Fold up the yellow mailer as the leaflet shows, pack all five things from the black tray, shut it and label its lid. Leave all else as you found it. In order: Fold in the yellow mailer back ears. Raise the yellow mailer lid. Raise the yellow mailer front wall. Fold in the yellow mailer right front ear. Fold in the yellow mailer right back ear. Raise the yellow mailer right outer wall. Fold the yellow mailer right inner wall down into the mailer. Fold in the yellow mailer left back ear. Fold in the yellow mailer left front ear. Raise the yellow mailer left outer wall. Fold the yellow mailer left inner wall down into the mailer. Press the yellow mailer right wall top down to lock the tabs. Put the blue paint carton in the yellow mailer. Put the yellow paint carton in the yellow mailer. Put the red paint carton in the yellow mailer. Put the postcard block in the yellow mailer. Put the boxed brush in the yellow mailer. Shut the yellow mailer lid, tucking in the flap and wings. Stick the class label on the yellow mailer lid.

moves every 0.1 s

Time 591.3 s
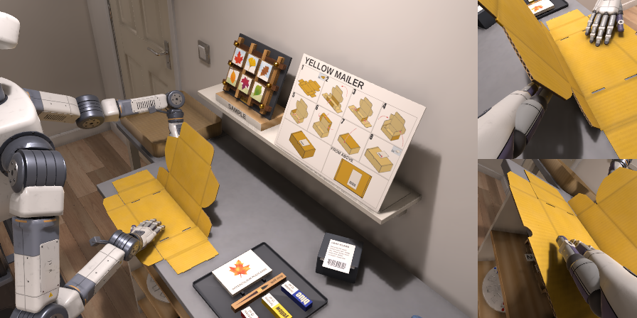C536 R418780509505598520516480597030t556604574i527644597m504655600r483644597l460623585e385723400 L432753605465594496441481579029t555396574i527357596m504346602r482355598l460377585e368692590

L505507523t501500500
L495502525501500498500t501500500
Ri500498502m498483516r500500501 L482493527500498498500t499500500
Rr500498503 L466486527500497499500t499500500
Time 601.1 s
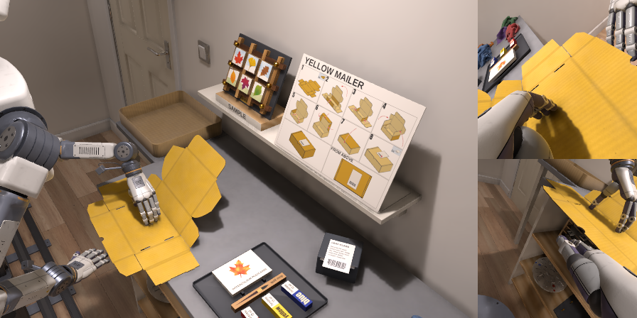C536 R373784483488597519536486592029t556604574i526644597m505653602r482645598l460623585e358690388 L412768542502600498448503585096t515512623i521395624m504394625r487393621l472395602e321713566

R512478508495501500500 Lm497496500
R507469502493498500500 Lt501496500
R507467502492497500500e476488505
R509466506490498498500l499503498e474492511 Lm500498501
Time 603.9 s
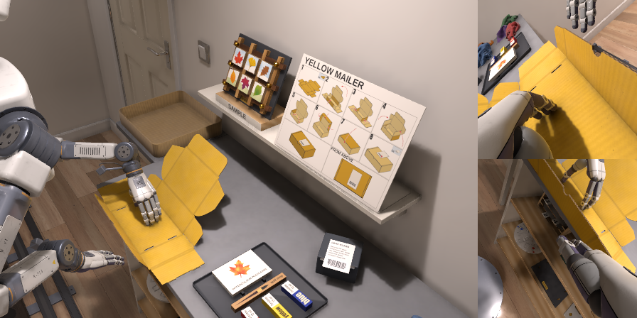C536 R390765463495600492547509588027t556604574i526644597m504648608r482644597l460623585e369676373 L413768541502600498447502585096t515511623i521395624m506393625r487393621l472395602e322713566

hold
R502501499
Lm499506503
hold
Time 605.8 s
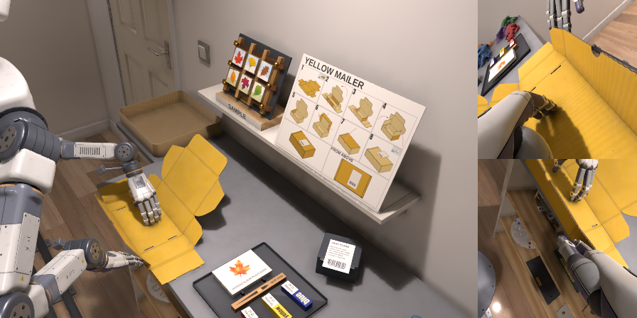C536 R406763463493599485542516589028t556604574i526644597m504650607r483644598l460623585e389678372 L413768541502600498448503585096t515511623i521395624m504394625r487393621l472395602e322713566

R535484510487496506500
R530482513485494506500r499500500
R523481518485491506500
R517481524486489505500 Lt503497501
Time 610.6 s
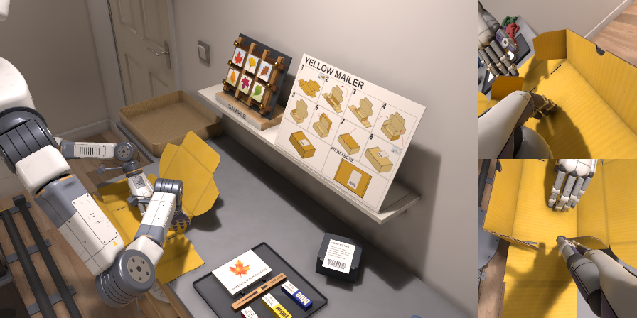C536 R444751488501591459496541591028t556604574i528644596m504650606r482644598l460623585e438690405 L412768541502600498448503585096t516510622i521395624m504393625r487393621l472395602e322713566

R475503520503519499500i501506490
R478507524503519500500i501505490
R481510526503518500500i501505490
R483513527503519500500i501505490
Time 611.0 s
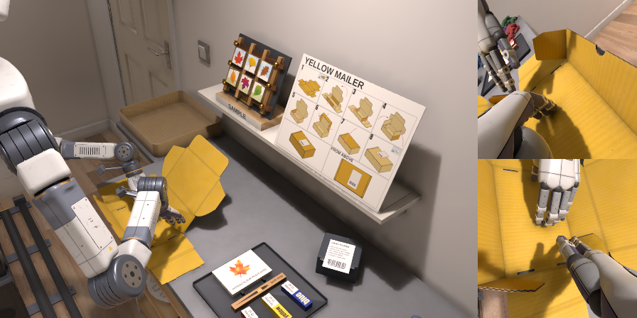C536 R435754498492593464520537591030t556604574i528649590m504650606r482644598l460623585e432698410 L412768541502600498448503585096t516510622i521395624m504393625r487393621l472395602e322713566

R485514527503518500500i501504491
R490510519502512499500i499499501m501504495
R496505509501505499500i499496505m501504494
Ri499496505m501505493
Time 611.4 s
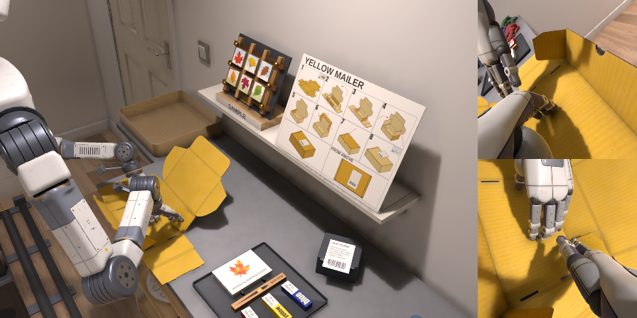C536 R431757504488594468534534588029t556604574i527645595m504650606r482644598l460623585e425705415 L412768541502600498448503585096t516510622i521395624m504393625r487393621l472395602e322713566

Rm501505493 Lm498505501
Rm500504493
Ri500502498m500504493
Rm500504493
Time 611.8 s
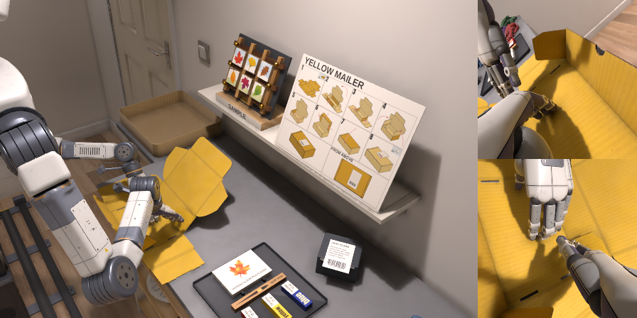C536 R431757504488594468534534588029t556604574i527644596m505652604r482644598l460623585e425705415 L412768541502600498448502586096t515510622i521395624m504393625r487393621l472395602e322713566

Ri500502497m500503493
R502501501i500500499m500503492
Ri500499501m500501495
Ri500498502m500505491 Lm499506502
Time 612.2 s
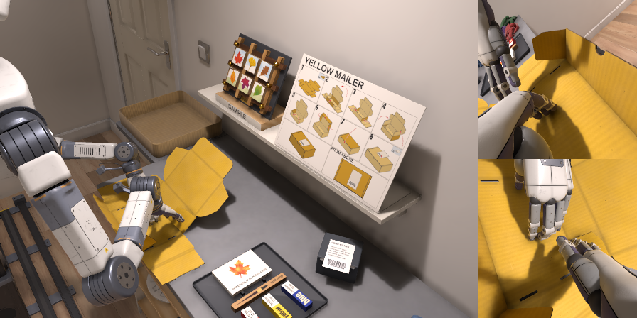C536 R431757504488594468534534588030t556604574i527645595m505654598r482644598l460623585e426705415 L412768541502600498448502586096t515510622i521395624m504393625r487393621l472395602e322713566

Rm500502498
Rm500501500
Rm500499503
Rm500499503
R501501500m500498503
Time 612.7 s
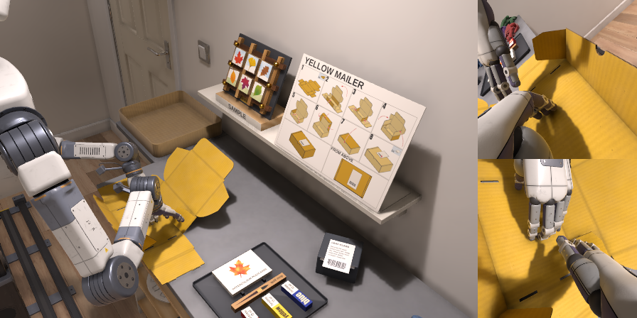C536 R431757504488594468534534588031t556604574i527643597m505656597r482644598l460623585e426705415 L412768541502600498448502586096t515510622i521395624m504393625r487393621l472395602e322713566

R505497493499495501500m500498503 Lt502498501m499506503
R512492482498487501500m499498503
R518488475497482501500
R521489473496481501500m499499502
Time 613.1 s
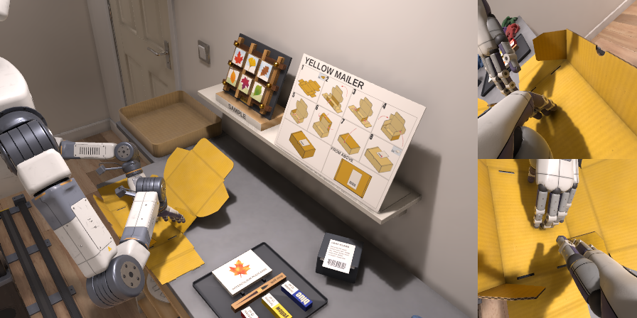C536 R436754496494593464517536591030t556604574i527643597m504654600r482644598l460623585e430699411 L413768541502600498448503585096t516511622i521395624m504394626r487393621l472395602e322713566

R523491475496481501500m500499502
R525494476496481501500
R528498479497482502500
R531502483498483504500 Lt502498500m499505501
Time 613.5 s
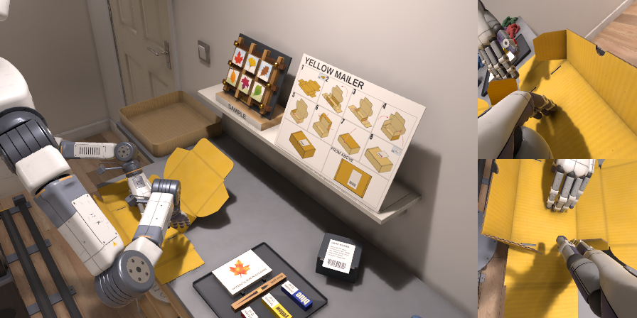C536 R446751487502591459493541591029t556604574i527643597m504653602r482644598l460623585e438690405 L412768541502600498448503585096t516510622i521395624m504394626r487393621l472395602e322713566

R535507487500483508500
R537510491502484510500
R533510491503488510500 Lm499505501
R523509488504493507500
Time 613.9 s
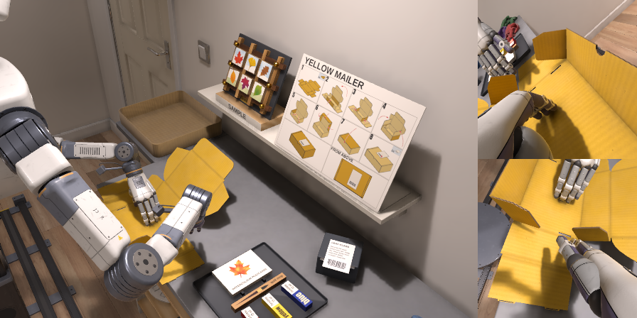C536 R459755483498592462471536589029t556604574i527643597m504653602r482644598l460623585e443686405 L413768541502600498448503586096t516510622i521395624m504394625r487393621l472395602e322713566

R505507481505501502500
R487505473506508497500 Lm499505502
R474502467507513494500
R469501465507516493500
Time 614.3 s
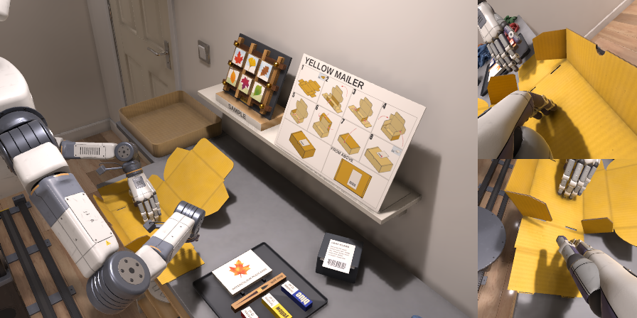C536 R453756472498595470483529594029t556604574i527643597m504653602r482644598l460623585e439679393 L413768541502600498448503586096t516510622i521395624m504393625r487393621l472395602e322713566

R466503468508516493500
R463507472509516494500
R459511476511515496500e475474469
R455514479512515498500e467486473
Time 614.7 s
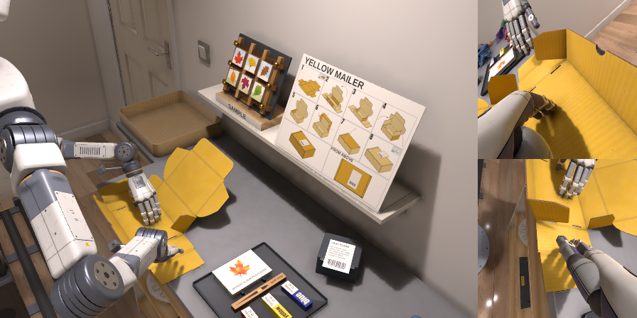C536 R438759462501599483506516598029t556604574i527643597m504653602r482644598l460623585e431665378 L413768541502600498448503585096t516510622i521395624m504393625r487393621l472395602e322713566

R453516480512514499500e459496476
R453517481512514499500e442505476
R454518481512514499500
R455520481511514498500
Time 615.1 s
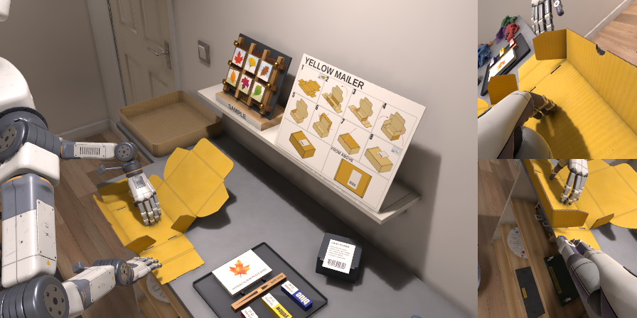C536 R420766455501600501525499597029t556604574i527643597m504653602r482644598l460623585e409666369 L413768541502600498448503585096t516510622i521395624m504393625r487393621l472395602e322713566

R461528485512514497500
R470538493513513496500
R481536500511510497500
R491521503
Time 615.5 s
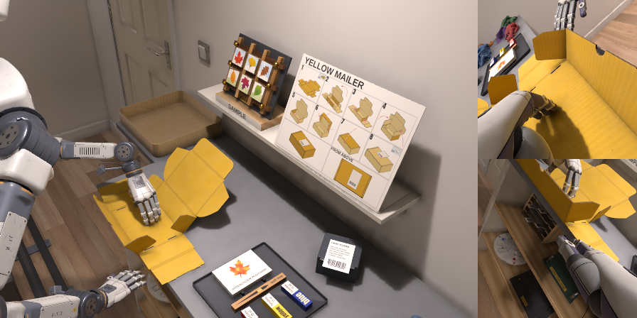C536 R409778453506599516540483590029t556604574i527643597m504653602r482644598l460623585e378675371 L412768541502600498448503585096t516510622i521395624m504393625r487393621l472395602e322713566

hold
Lm499506502
R502500501500500500500
hold
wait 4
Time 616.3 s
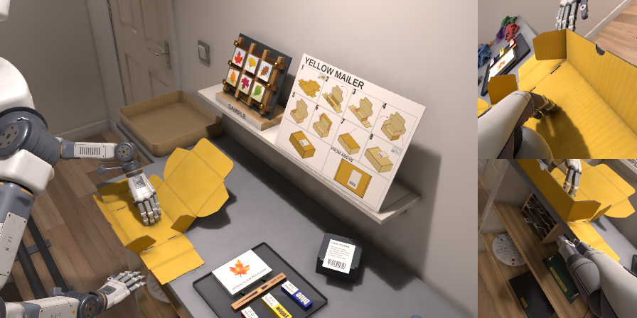C536 R409779453507598516540482590029t556604574i527643597m504653602r482644598l460623585e376676372 L412768541502600498448503586096t516510622i521395624m504393625r487393621l472395602e322713566

hold
hold
hold
hold
hold
hold
hold
hold
hold
Lm498506502
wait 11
Lt503498500
hold
Lm499506503
Lt502498501
hold
Lm499506502
hold
Lm499505501
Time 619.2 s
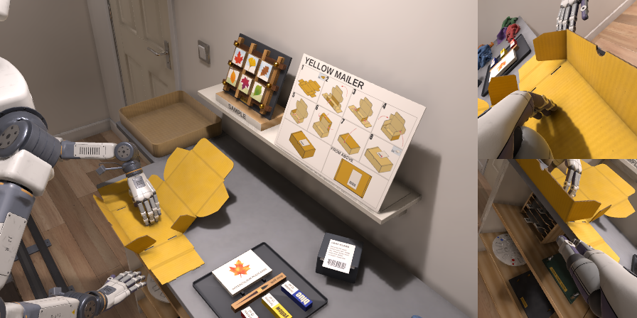C536 R409779453507598516540482590029t556604574i527643597m504653602r482644598l460623585e376676372 L413768541502600498448503585096t517510622i521395624m504394626r487393621l472395602e322713566

hold
hold
hold
Lt501498500m499504501
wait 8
Lt500499501
hold
hold
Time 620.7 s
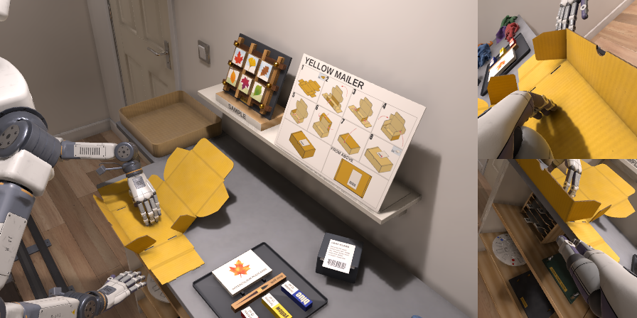C536 R409779453507598516540482590029t556604574i527643597m504653602r482644598l460623585e376676372 L413768541502600498448502585096t516510623i521395624m504394625r487393621l472395602e322713566

Lm499504502
Lt500498500
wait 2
R499510504
R499518508
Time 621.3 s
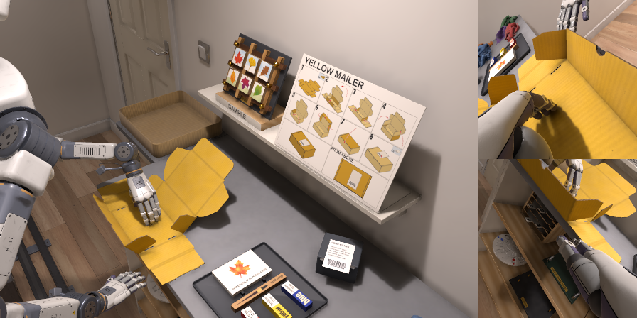C536 R408781454507598516540482590029t556604574i527643597m504653602r482644598l460623585e376677372 L412768541502600498448503585096t516510622i521395624m504394625r487393621l472395602e322713566

R505516515
R512508521
R516503525
R516500524
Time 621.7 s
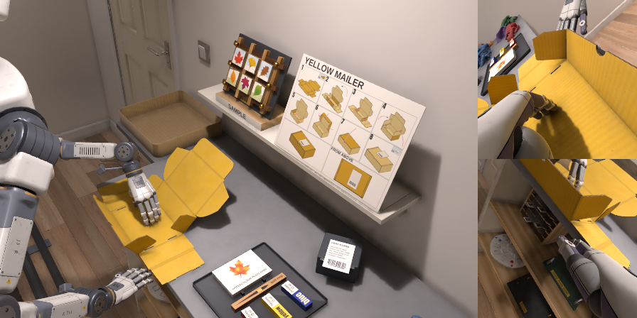C536 R413784462507598516540483590029t556604574i527643597m504653602r482644598l460623585e378684377 L412768541502600498448503585096t516509622i521395624m504394625r487393621l472395602e322713566

R514490515500499500500
R512480505500498500500 Lm499504502
R516477500500496500500m500501499
R521479501500494500500
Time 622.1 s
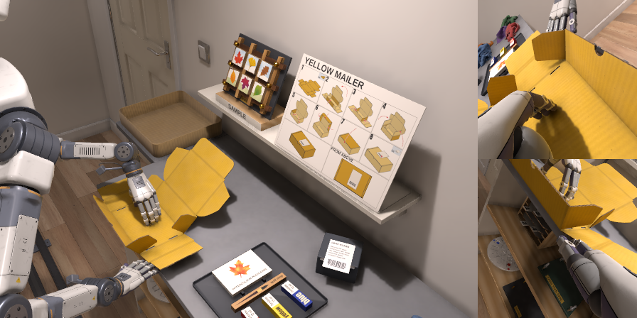C536 R418778464506599516536483592028t556604574i527643597m506650605r482644598l460623585e385683375 L413768541502600498448503585096t516509622i521395624m503393626r487393621l472395602e322713566

R524480506501492500500m498504496
R522480511501492500500m498504495 Lm501504501
R516480517502493500500i498504497m499503497
R511479522503494499500i498506494m501500500
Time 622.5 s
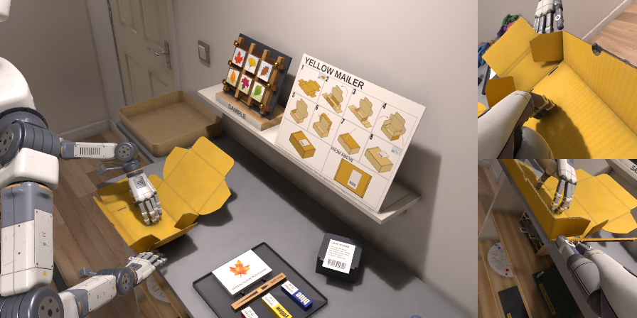C536 R425770468505598517526482595029t556604574i527640601m504655600r482644598l460623585e402678373 L413768541502600499447502585096t517509622i521395624m501393625r487393621l472395602e322713566

R504478524504496499500i497506494m501499501 Lt499499500
R498479522i500505494 Lm504504502
R497486514i501504496
Ri502503496 Lt498499500m505505502
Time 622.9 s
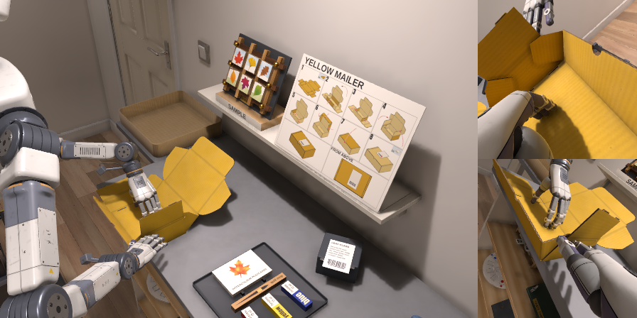C536 R425763475505598520524479595030t556604574i524644597m505654601r482644598l460623585e406678374 L413768541502600499447502585096t517508622i521395624m501393625r487393621l472395602e322713566

R500500501i503502496
Ri503502497 Lm506506501
Ri504503496
hold
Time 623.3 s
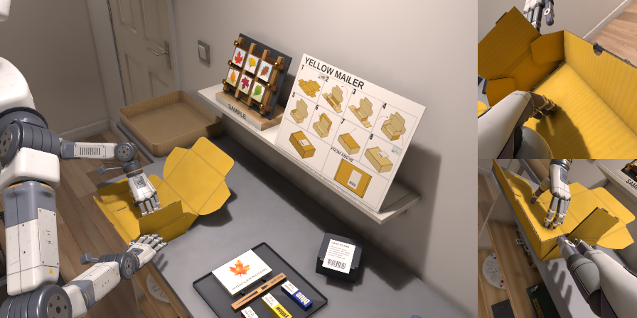C536 R425763475505598520524479595030t556604574i526644596m505654601r482644598l460623585e406678374 L413768541502600499447502585096t517509622i521395624m505394625r487393621l472395602e322713566

Rt501500500i501498502
Rt514488507i499493508m500496504r500500501 Lt498499500
Rt522461524i496481518m500485513r501493507l501498502
Rt508432541i495471524m499472519r503483515l504493508 Lm501504502
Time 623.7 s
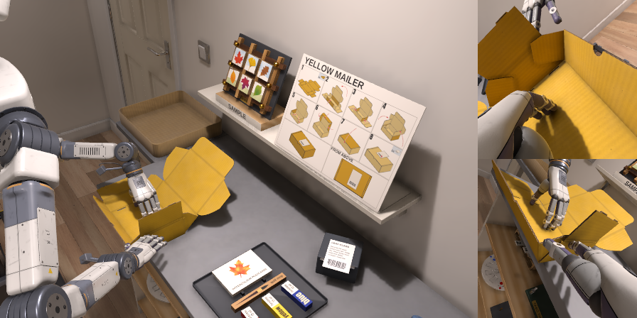C536 R425762476505597522524478595045t574581589i525639602m504644611r483640602l461622586e406678374 L413768541502600499447502585096t516509622i521395624m506395625r487393621l472395602e322713566

Rt471413543i496467523m499466516r504476518l509486514
Rt441420526i498472519m500473511r504472516l510486513 Lm500503502
Rt453450509i501477514m500482505r502479509l507491507
Rt472475497i503477512m500490502r501488504l503495504
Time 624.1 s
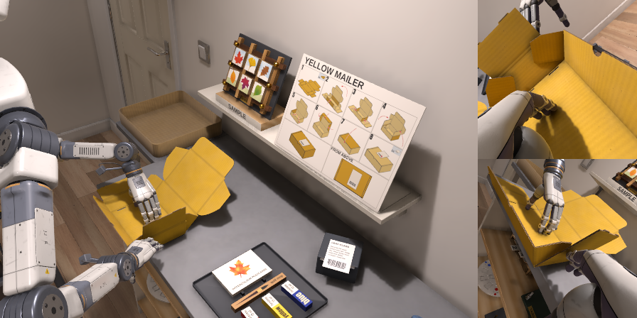C536 R425761476506596526524473593096t523494625i517627612m504610625r487610621l471607600e405677373 L413768541502600498447503585096t516509622i521395624m505395625r487393621l472395602e322713566

Ri503473514r501495501l501497502 Lm500503502
Rt494496499i503469515
Ri505465515l501499501 Lm500502502
Ri507462515
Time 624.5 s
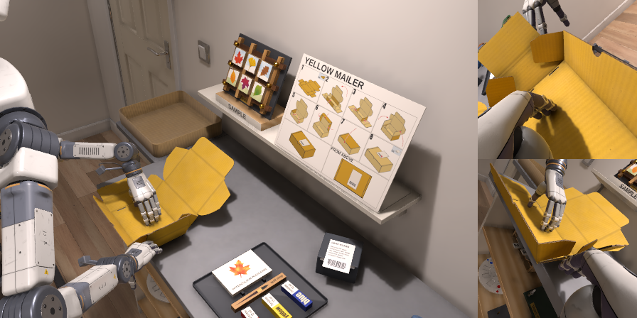C536 R424763475505597524524476594096t516488623i520598626m503607625r488607621l471605602e404677373 L413768541502600498447503585096t516509622i521395624m505395626r487393621l472395602e322713566

R501504504496500502500i503489503
R500497504502505505500t499500500i500509498
R499495506507511509500i499515496m501500500 Lm499502501
R498495507510514511500i499511497
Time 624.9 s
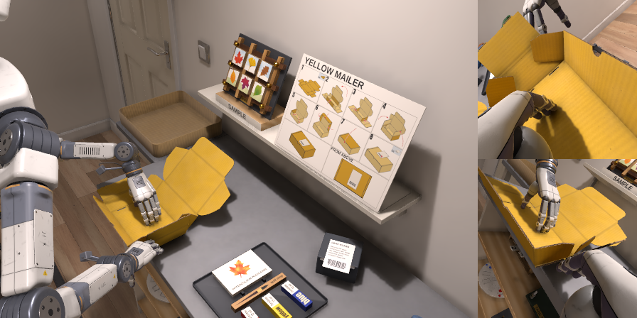C536 R424762477500596528535474590096t515487623i521602626m504606625r488607621l472605602e402679374 L413768541502600498447503585096t516509622i521395624m505394626r487393621l472395602e322713566

R499495508510514511500 Lm499501501
R499495507510514510500 Lm499501501
R498495508511515510500i501503499
R498495508511515510500
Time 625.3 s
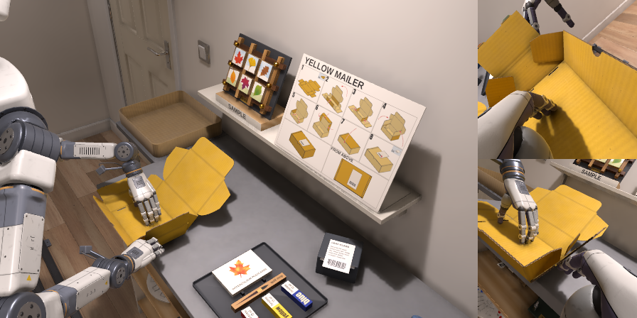C536 R423760480494590543556468576096t515488623i521605625m504606625r488607621l472605602e392682374 L412768541502600498448503585096t516509622i521395624m504394625r487393621l472395602e322713566

R498496508511514510500
R498496508511514510500i501502499 Lm499501501
R497496508511514511500i501502499
R498495508511514511500 Lm499500501
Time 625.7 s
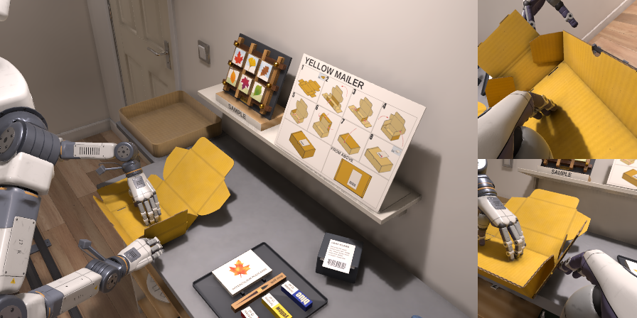C536 R421757484491582557574467559096t515488623i521603625m504606625r488607621l472605602e381685377 L412768541502600498448503585096t515509622i521395624m504394625r487393621l472395602e322713566

R498495508511514510500i501505498
R497495509511514507500
R496495510512514505500i501506498
R495495511513515502500i501506498
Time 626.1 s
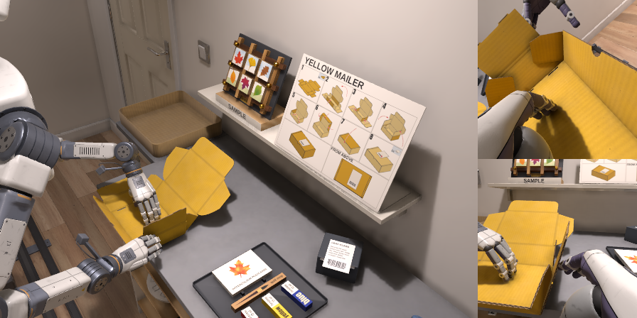C536 R420755488496570571586466538096t515488623i521606624m504606625r488607621l472605602e369688382 L412768541502600498448503585096t515509622i521395624m504394625r487393621l472395602e322713566

R495494512514515500500i501505498
R495493513515515498500i501503499
R498494514513512498500 Lm499499501
R507495517508504498500i501501499
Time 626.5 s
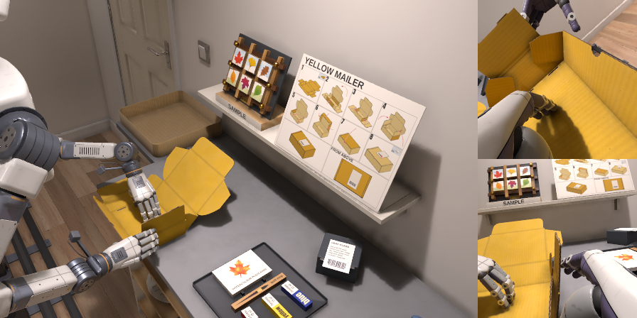C536 R419752493512556582590460514096t515488623i521609623m504606625r488607621l472605602e356692391 L412768541502600498448503585096t515509622i521395624m504394625r487393621l472395602e322713566

R517496521504496497500i501500500
R523496522501492497500i501499501
R522496521499491496500i501498501 Lm499500501
R512496517494491494500i501497501
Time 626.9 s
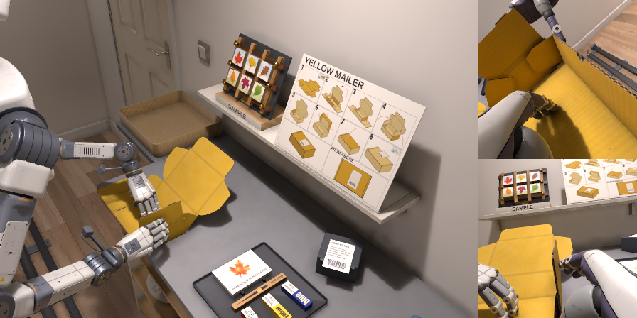C536 R426750501506555583586455523096t515486622i521607624m504606625r488607621l472605602e365698393 L412768541502600498448503585096t515509622i521395624m504394625r487393621l472395602e322713566

R502497514489491491500t500502501i500498501
R497497511486491489500
R497497511485491490500t500503501 Lt500499500m499499501
R498499511484492491500t501504501 Lm499499501
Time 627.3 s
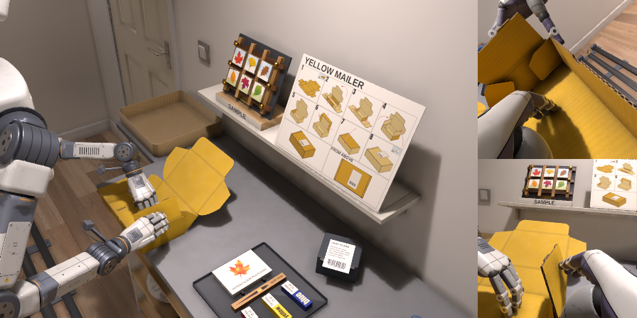C536 R425749504505569572576450542096t515486622i520606624m504606625r488607621l472605602e368699393 L412768541502600498448503585096t515509622i521395624m504394625r487393621l472395602e322713566

R498500511483493493500i502500500
R498501511482494493500t501505502
R498502511482495493500
R497503511481495493500 Lm499498501
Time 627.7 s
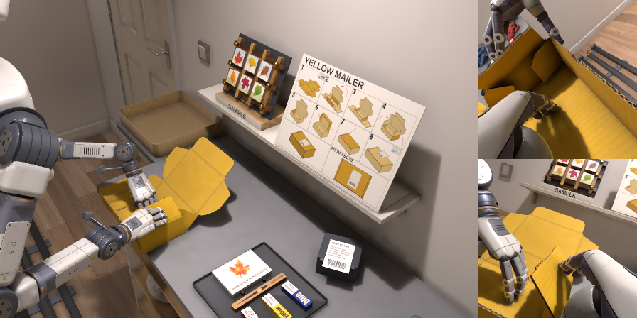C536 R424750507508583555568455558096t515485622i520605624m504606625r488607621l472605602e365701397 L412768541502600498448503585096t515509622i521395624m504394625r487393621l472395602e322713566

R497504510481496493500t500506502i503501500
R498505510481496493500t500507502
R498505509483496494500
R499504507t501506502i502500500
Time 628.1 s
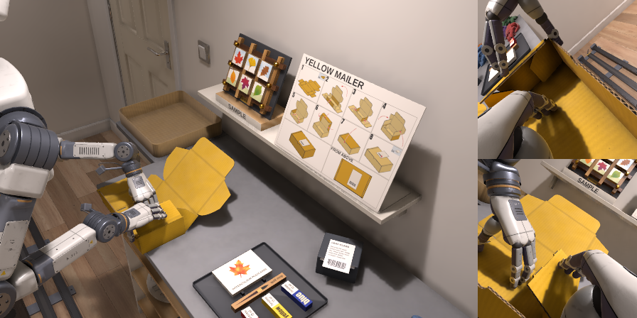C536 R423751509514593534561465571096t515488623i522607624m504607625r488607621l472605602e360704405 L412768541502600498448503585096t515508622i521395624m504394625r487393621l472395602e322713566

R501502504496499499500
R501502502i501499500
Rt501506502 Lt501500501
hold
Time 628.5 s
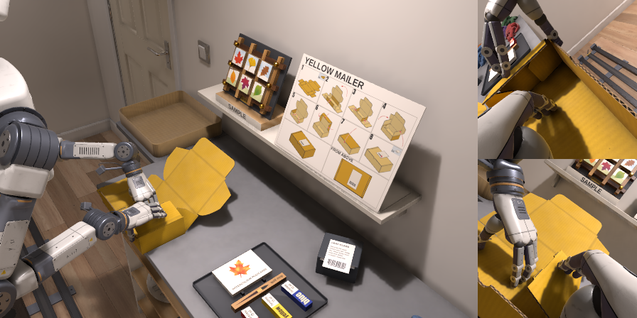C536 R423751509514593533561465571096t515488623i522605624m504607625r488607621l472605602e359704407 L412768541502600498448503585096t515509622i521395624m504394626r487393621l472395602e322713566

Ri500501500
hold
hold
L499506501
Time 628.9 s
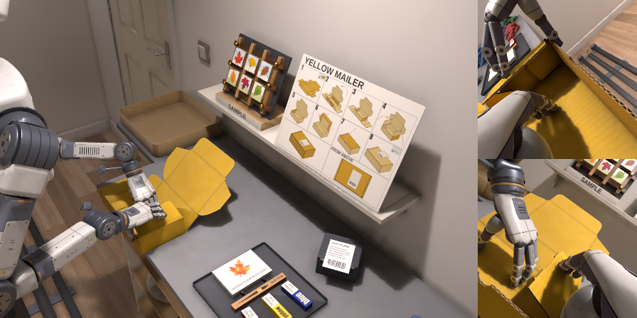C536 R423751509514593533561465572096t515489623i521606624m504607625r488607621l472605602e359704407 L412768541502600498448502585096t515508623i521395624m504394626r487393621l472395602e322713566

L498500501m499497500
Rt501504501 L499494501
L500488500t500502500
Ri500499500m499499500 L500472501t499504500m501501500
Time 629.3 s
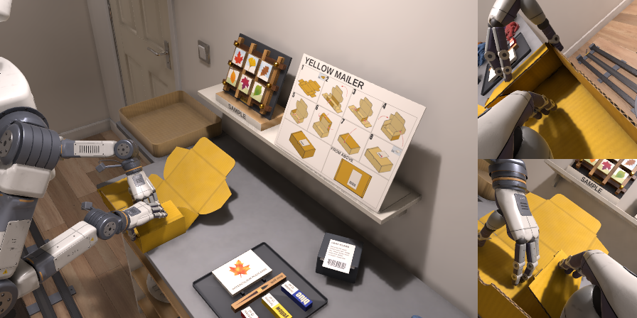C536 R423751510514593533561465572096t516491624i522607624m504607625r488607621l472605602e359704407 L412765541500600499448501585096t516509623i521395624m503392626r487393621l472395602e321713567

Rt500501500 L500456500m501502500e501496507
L500443500e504495509
Rt500499500 L500441500e508495510
L504445503500498501500
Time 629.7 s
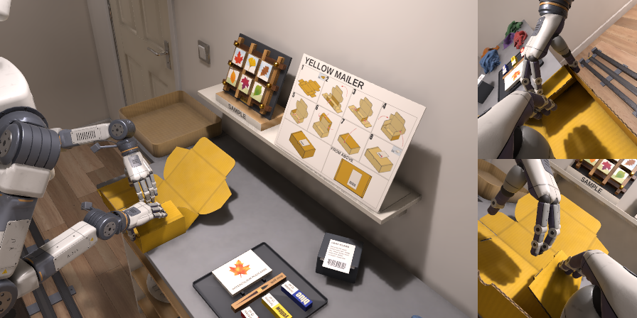C536 R423751510514593533561465572096t516490624i521605624m504606625r488607621l472605602e359704407 L412743542500600500447500585096t515512623i521395624m504393626r487393621l472395602e323711570

L511451505500495501500
Rt500500499 L523462509500490502500
L535472514501485502500
Rt500499499i500501499 L544479518501481502500
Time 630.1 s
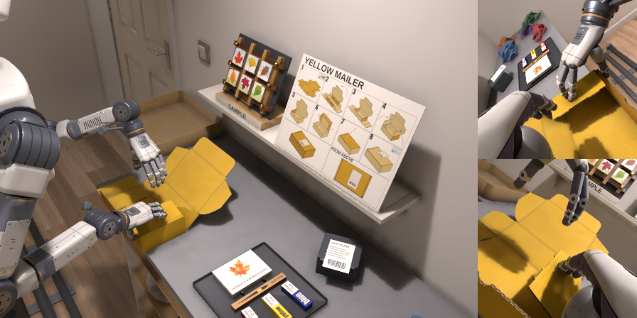C536 R423751510514593533561465572096t516490623i521605624m504606625r488607621l472605602e359704407 L422728546498600501435498576096t515512623i521395624m504393626r487393621l472395602e333709573

Rt499498500 L546482519501480502500
L546482519501479501500
L546482519501479501500e535482511
Ri500502499 L546482519501480501500e534474520
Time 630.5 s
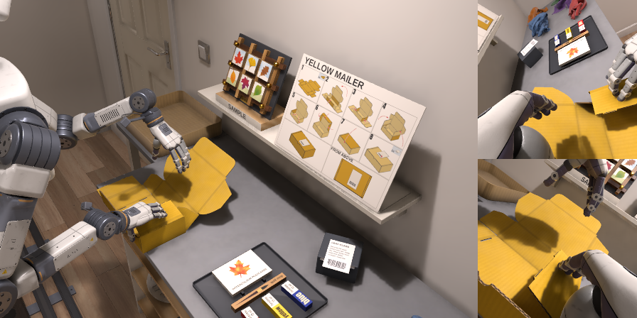C536 R423751510514593533561465572096t515488623i521605624m504606625r488607621l472605602e359704407 L441721553495600501416496554096t515512623i521395624m504393626r487393621l472395602e348704574

L545482520502480501500e533469523
Ri500503498 L545482519502480501500e533465522
L546481520502479501500e535467514
Ri500504498 L546483520501480501500e536472502
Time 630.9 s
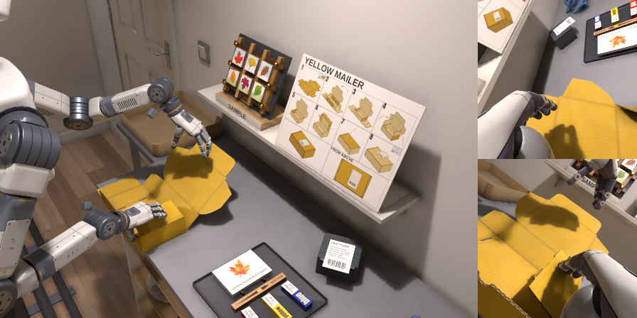C536 R423751510514593533561465572096t515488623i521606624m503606625r488607621l472605602e359704407 L458714561493600501405492529096t515512623i521395624m504393626r487393621l472395602e362691582

Ri500504498 L546486520501482501500
Ri500504498m501500501 L546494523501487501500
Ri500504498 L546505527501493500500
L533509522
